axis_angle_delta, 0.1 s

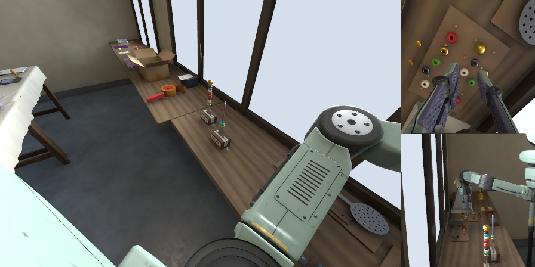R 504 -452 891, -1 1 -100, 100 4 -1, 29. Base. Camera 228 41 1338, 64 36 -68, 49 -87 0

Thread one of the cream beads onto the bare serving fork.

position: -0.9 -2.6 -2.8; rotation: -0.84 -0.49 0.22 0.6
base: 0.0 0.0 0.0
